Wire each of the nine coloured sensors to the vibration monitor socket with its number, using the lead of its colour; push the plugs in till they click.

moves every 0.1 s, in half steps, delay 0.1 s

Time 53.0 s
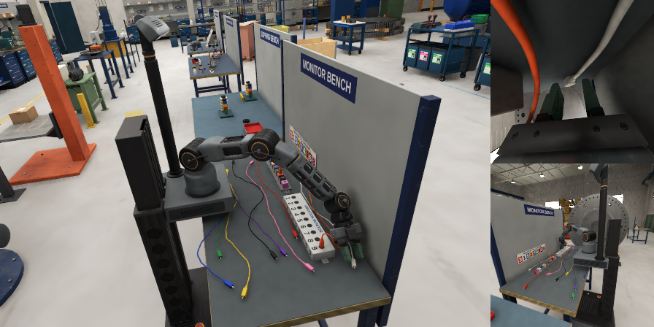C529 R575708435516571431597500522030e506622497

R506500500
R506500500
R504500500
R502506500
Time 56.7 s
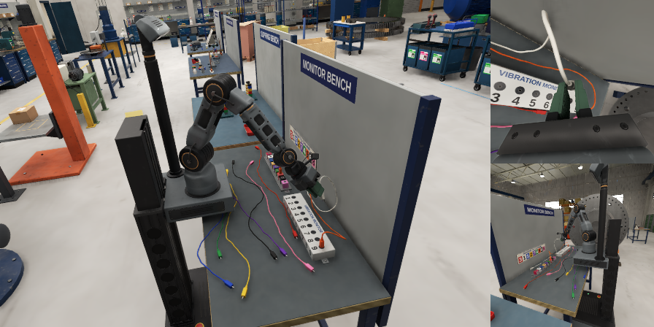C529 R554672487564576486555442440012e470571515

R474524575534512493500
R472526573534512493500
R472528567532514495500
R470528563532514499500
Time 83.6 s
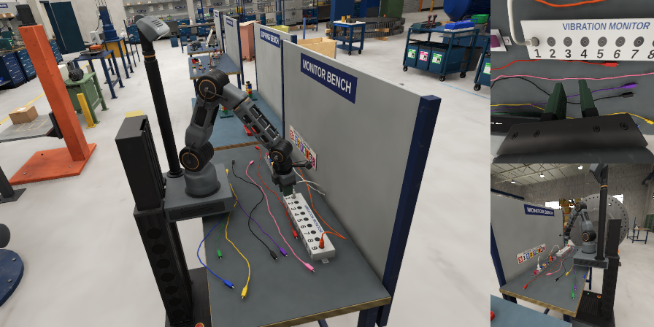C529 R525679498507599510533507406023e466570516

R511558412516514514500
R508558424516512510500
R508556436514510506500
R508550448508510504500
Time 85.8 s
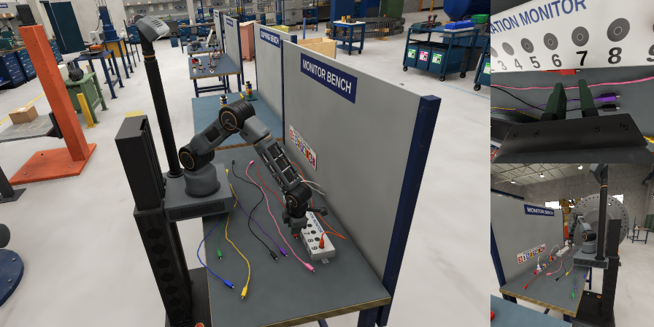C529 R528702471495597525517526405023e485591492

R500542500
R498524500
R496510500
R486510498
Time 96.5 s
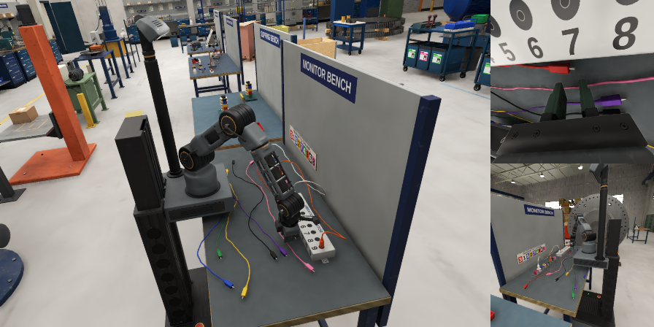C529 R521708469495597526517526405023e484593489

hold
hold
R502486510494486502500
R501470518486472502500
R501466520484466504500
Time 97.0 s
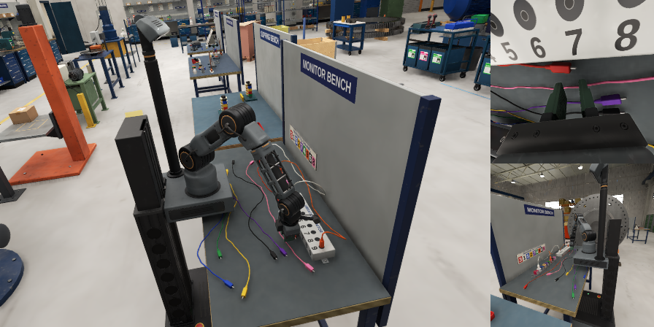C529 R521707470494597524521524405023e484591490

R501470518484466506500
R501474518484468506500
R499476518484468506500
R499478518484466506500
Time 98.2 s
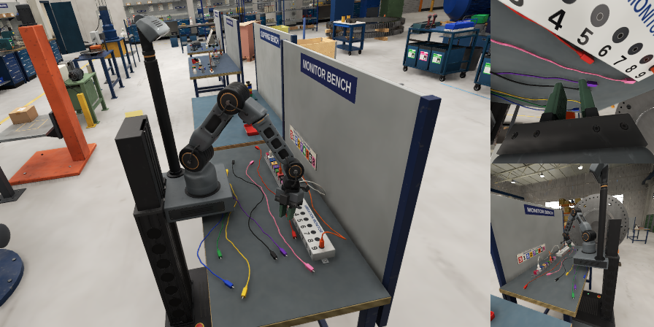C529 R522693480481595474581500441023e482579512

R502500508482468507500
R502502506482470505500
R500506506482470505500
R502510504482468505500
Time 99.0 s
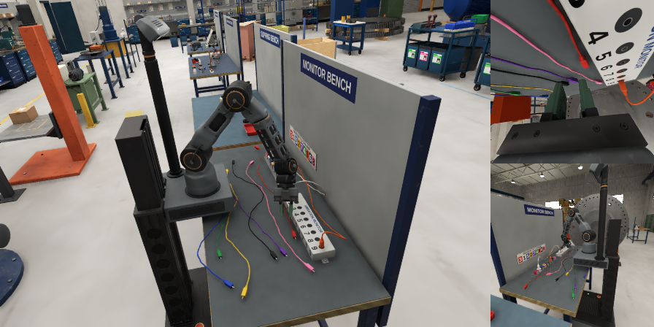C529 R522696483494582442599498487023e485581519

R504526496486468502500
R502516498492480502500
R502506500
hold
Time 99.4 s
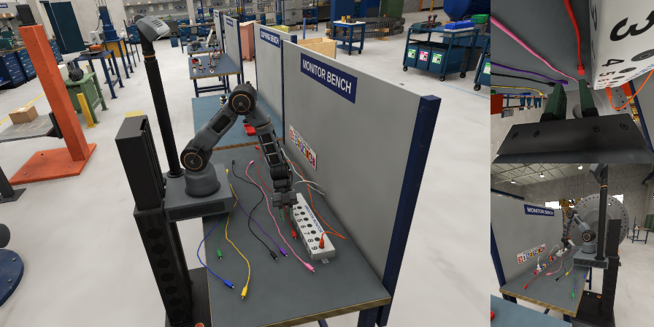C529 R523700483505576435600500508023e489584520

hold
hold
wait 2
R498480498504514496500
R498464496510530494500
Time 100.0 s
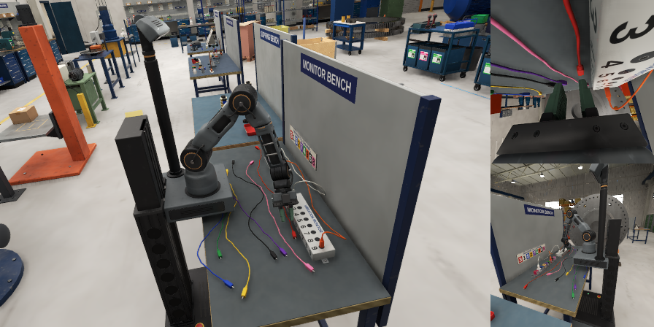C529 R524701483505575435600500508023e489584520

R500462494514536494500
R500470494516534494500
R500476494516532494500
R500480492516532492500
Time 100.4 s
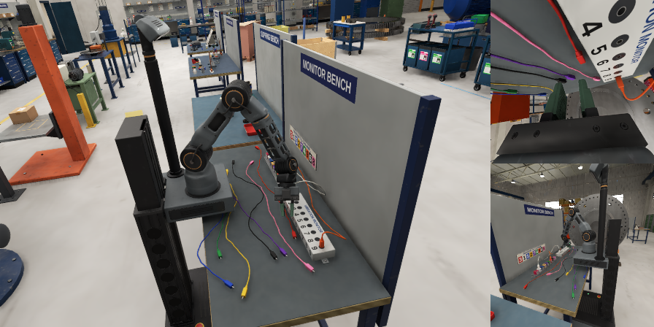C529 R523693482494581442599496484023e484580519

R500486492518532493500
R502488492518532493500
R502492492518532493500
R502496490520532493500
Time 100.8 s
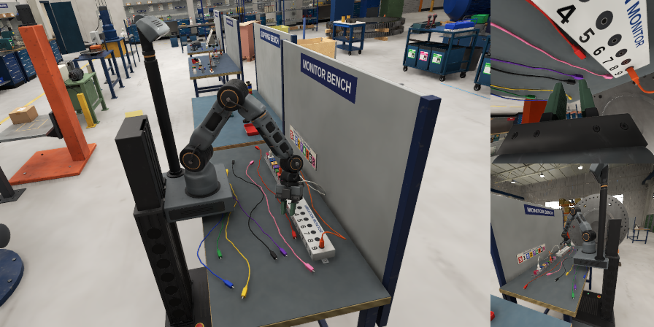C529 R524689480486590458590495457023e481578516

R502500490520530493500
R502502490518530493500
R502504490518530495500
R504506488520530495500
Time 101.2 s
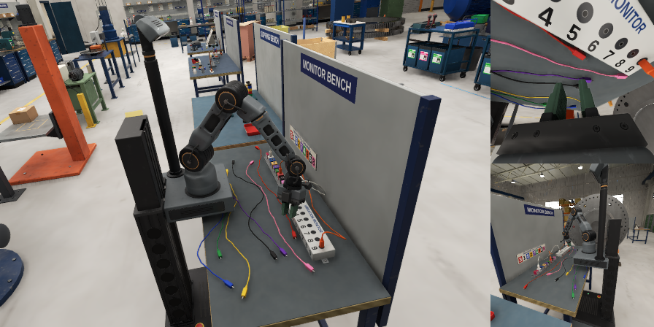C529 R524689478483595474579497439023e480578511

R504508488520532493500
R502510488518532493500
R504512488518532493500
R504514486518532495500
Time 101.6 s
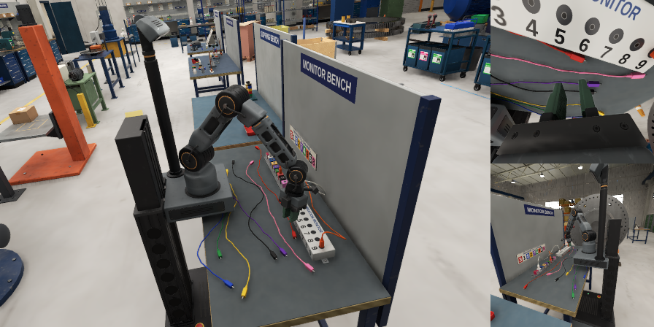C529 R525692475484599494560505420023e481580506

R504516486518532495500
R502518488518532495500
R502518488516532496500
R504518486516532496500
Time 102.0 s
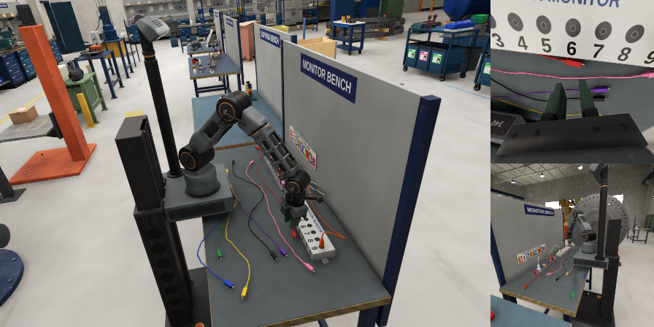C529 R526695472489599512538515409023e482584499

R502520486518532497500
R502518488516530498500
R502512494508518498500
hold
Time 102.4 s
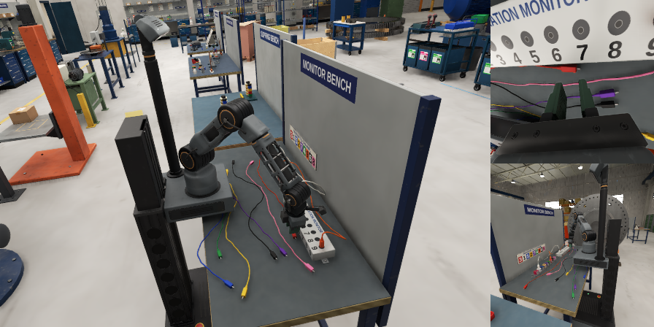C529 R526699470495597525517526405023e483589493

R498500500500500500500
hold
R500500500
hold
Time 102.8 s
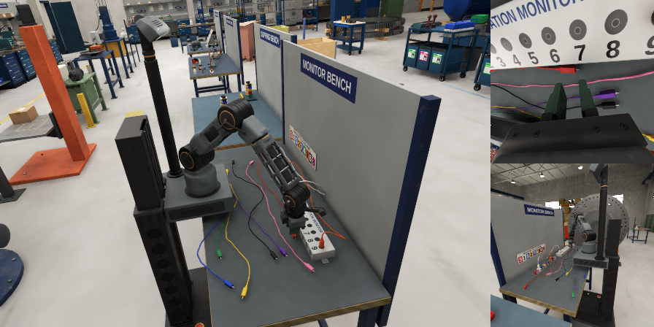C529 R526699470496597525516526405023e483589492

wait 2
R498486512490488502500
R495472522480478505500
R497470524476474507500
R497476520478474507500
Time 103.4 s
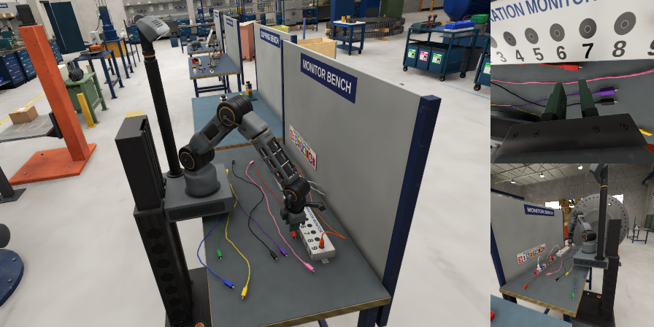C529 R526696472492598517524519405023e482586496

R498480516478474505500
R498484516476472505500
R498488514476472507500
R498490510478474507500
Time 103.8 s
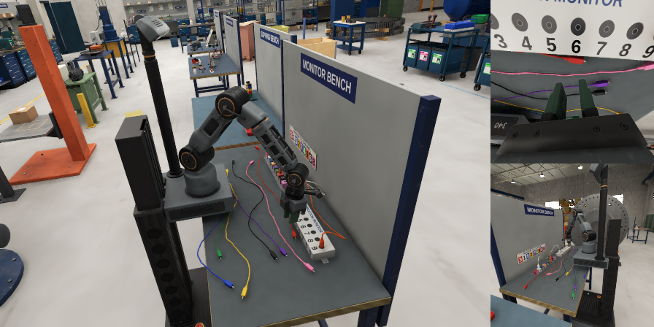C529 R525692476486599497543504410023e481581505

R498492510478474505500
R498494508478472505500
R498496508478472505500
R500498506478472505500
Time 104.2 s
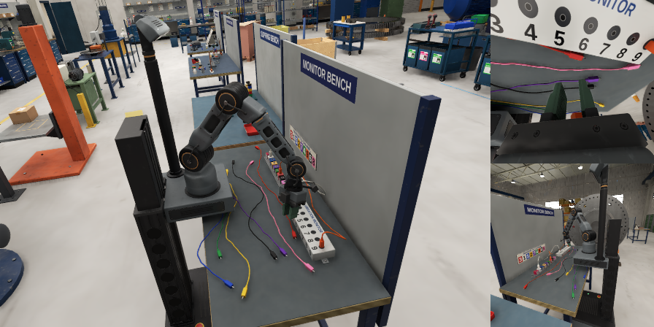C529 R525690478484596477561491421023e480579510

R500500506478472505500
R500502506480472505500
R502504504482470503500
R502506504482470503500
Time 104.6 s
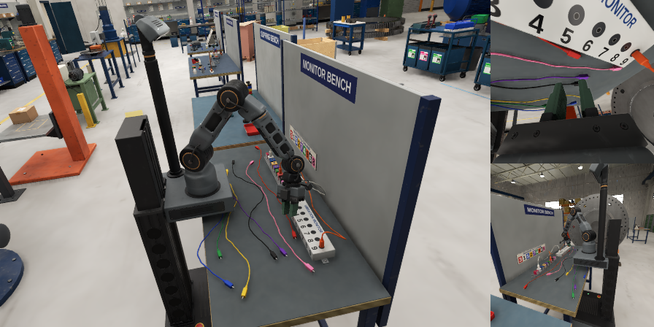C529 R525690479487591460575483436023e481578515

R500506504480470503500
R500508504482470503500
R502510504484468504500
R502512502484468504500
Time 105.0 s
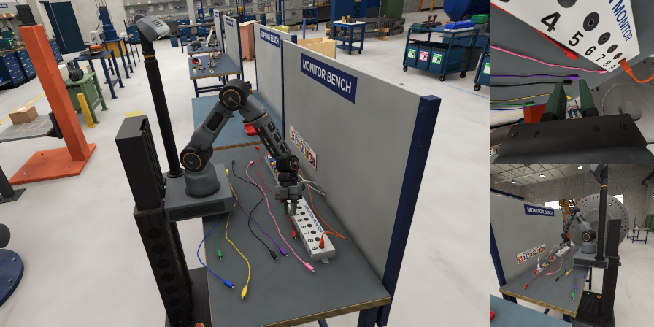C529 R525691480496583444589477461023e482578518

R504512504486468502500
R504514504488466502500
R504518506490466502500
R504520506492466502500
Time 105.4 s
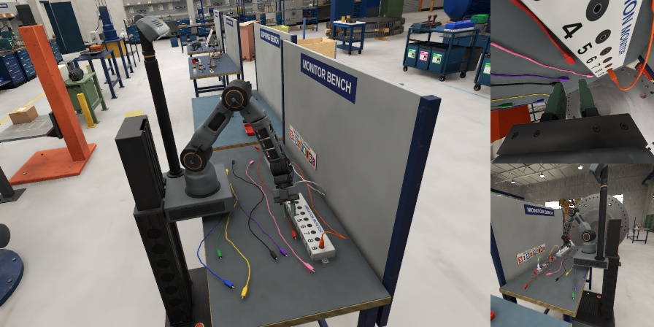C529 R526694481510576436596476487023e484580519

R504520508494466500500
R502520508496468500500
R502514506498480500500
hold
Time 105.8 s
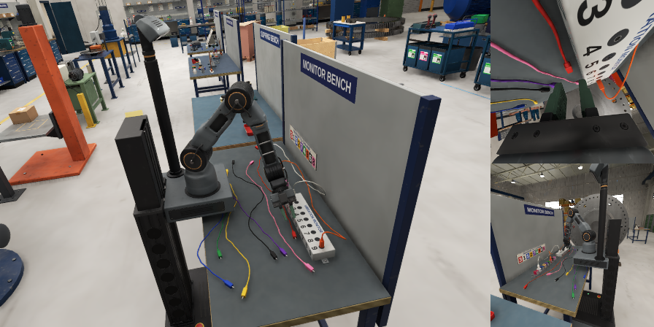C529 R526699483526573437596477513023e487582519

hold
hold
hold
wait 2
R503516478500498500500
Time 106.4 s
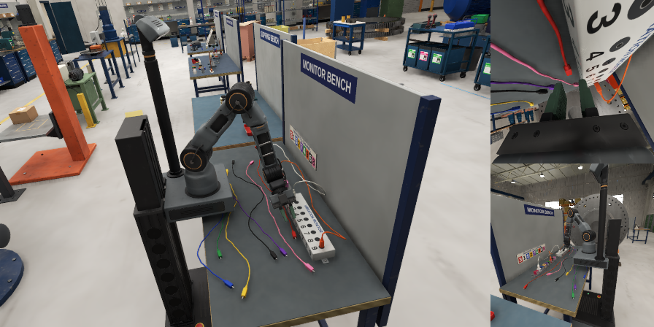C529 R527699483528573438596477515023e487582519

R505534458
R505538458
R505532474
R504522490
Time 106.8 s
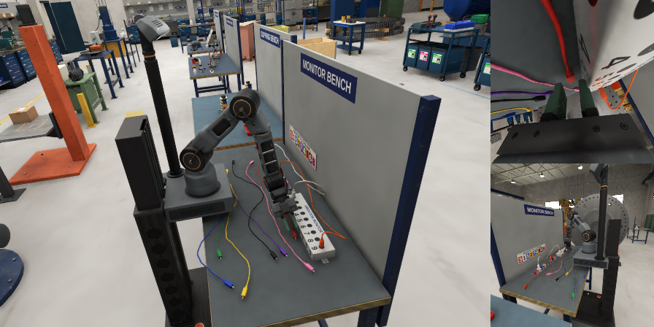C529 R528706476528573438596477516023e491587514

R500516496500500502494
R496510498498502512500
R494506500495506524500
R492504502495508530500
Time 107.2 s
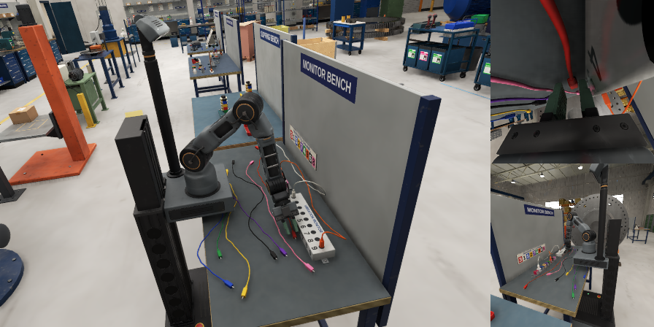C529 R527709475523574437597483515022e494590512

R492504500497506528500
R494502500499504518500
R498502500
hold
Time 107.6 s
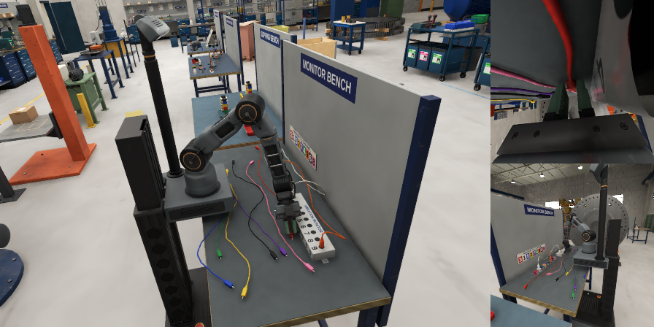C529 R526710475507576435599500511017e495592514

hold
R500500500500500500482
hold
hold
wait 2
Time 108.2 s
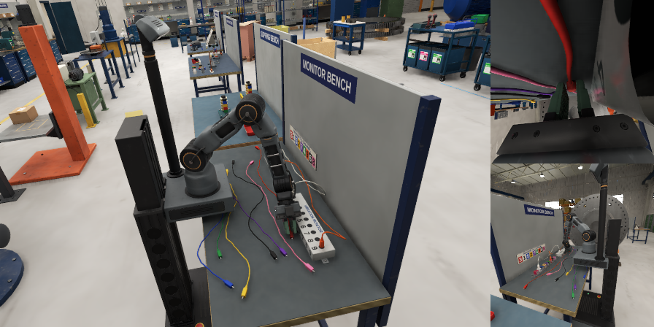C529 R526710475507576435599500511014e495592514

hold
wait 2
R502488496510508492500
R502478492521516483500
R500476492525518479500
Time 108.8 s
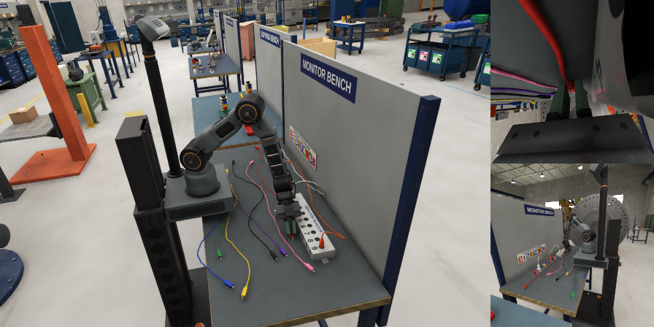C529 R526709474508577437600498509012e494591513

R500478494523518481500
R502476496523518481500
R500476498525518479500
R500478500525518479500
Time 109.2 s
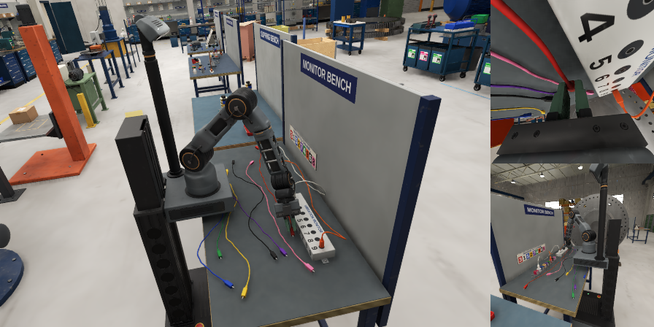C529 R527704473513586450598482493012e487584510

R502478502525518481500
R500480506523516481500
R500480508523516479500
R500480510525516479500
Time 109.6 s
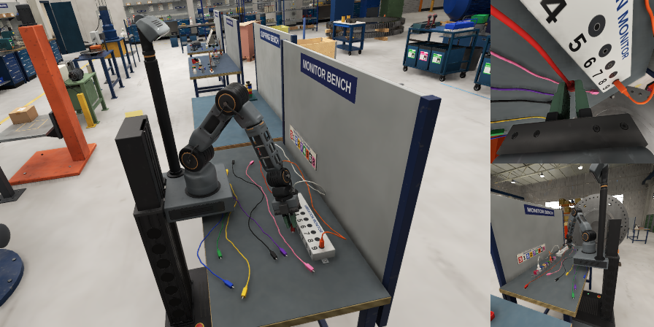C529 R527699474521591464592469475012e479579508

R500482512525516479500
R500484516525516479500
R501484518525518479500
R501484520525518481500
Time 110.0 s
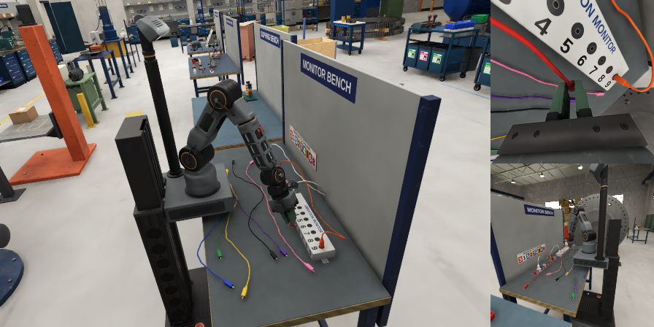C529 R526695476533592478582461458012e473575508

R501486522525516481500
R501488526525516481500
R503488526525518481500
R503490530525518481500
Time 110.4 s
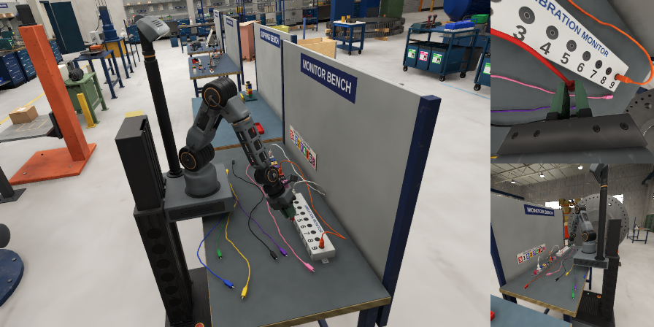C529 R527692481543590489571459442012e469573508

R503492532527518481500
R505494534527516483500
R505494534526516485500
R509496538528518485500
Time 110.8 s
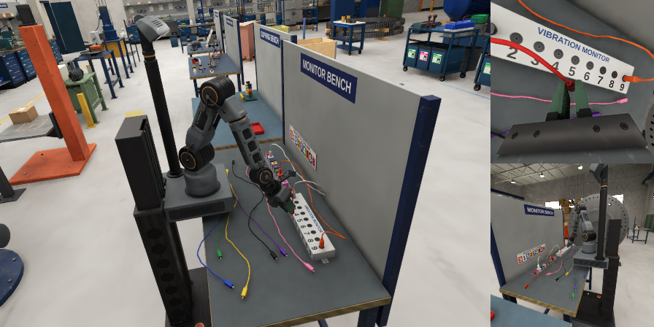C529 R528690487555584499556463426012e468572508

R511498540528520485500
R513502538528518487500
R515504538528518489500
R519506539528520489500
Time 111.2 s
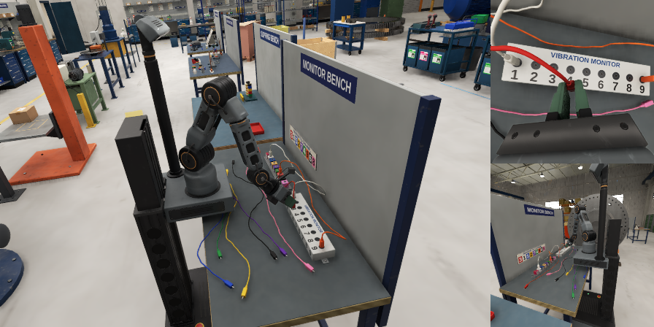C529 R530689497565575508539476411012e470573509

R523508539528520489500
R529512535526520491500
R531512527524520493500
R522508517516512496500
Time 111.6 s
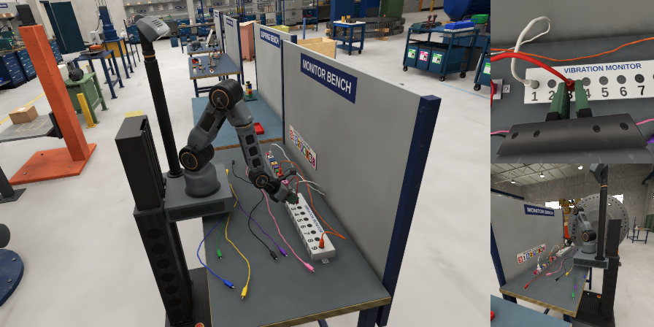C529 R535691505572568512523493403012e476576509

hold
hold
hold
hold
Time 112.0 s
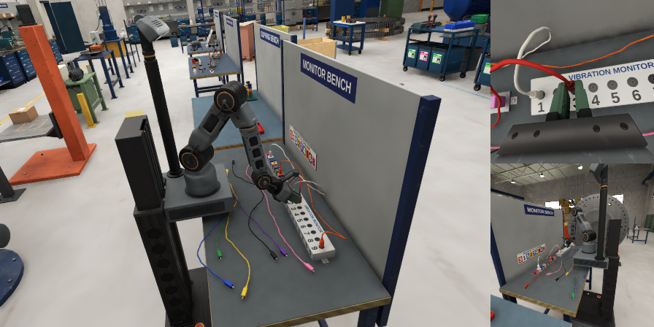C529 R538692507574566513517500402012e479578510

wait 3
R498512500500502496500
R496524500
R498524500500500496500
R500520500
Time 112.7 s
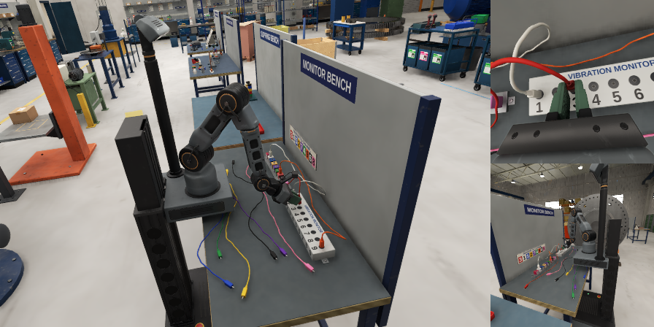C529 R537694507575565513517500401012e482580509

R500520500500500502500
R500522500500500504500
R498528500500500506500
R498536498
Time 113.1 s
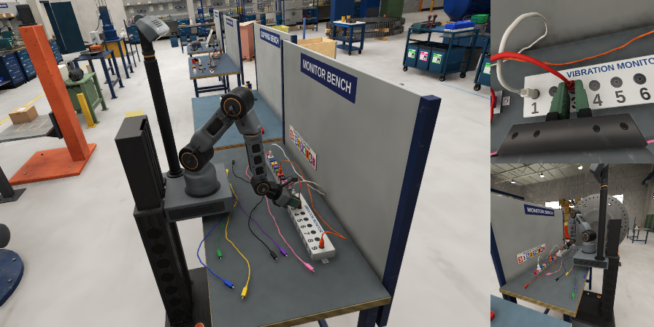C529 R538698507576563513517500401012e485583507

R498536500
hold
R498528500
hold
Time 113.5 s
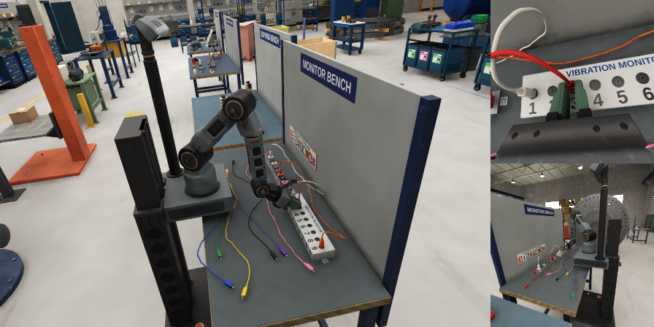C529 R538700507577562514517500402012e487585506

R498526500
R500512500498500508500
R500498498500500506500
R500496498500502504500
hold
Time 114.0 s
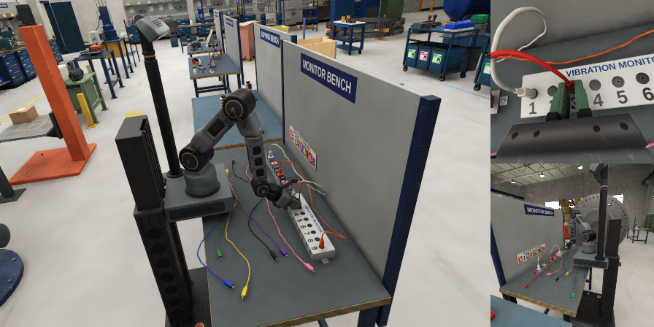C529 R538700507576564514518500402012e486584507

hold
R498498498500500498511
R498500498
hold
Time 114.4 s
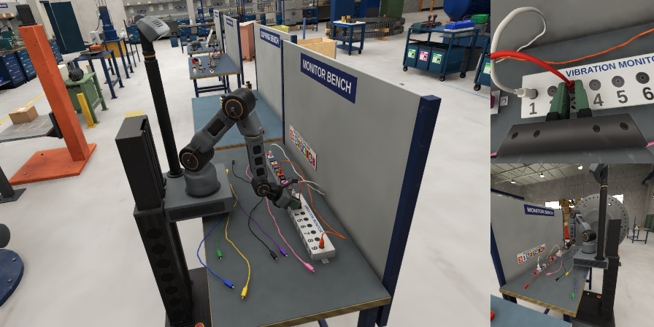C529 R538700507576564513517500401012e486584507

hold
hold
R500502500
R500502502
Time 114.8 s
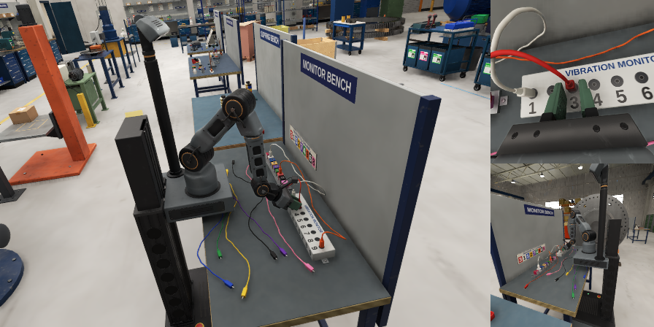C529 R537700507576564513517500401023e486584506

hold
hold
hold
R492492498
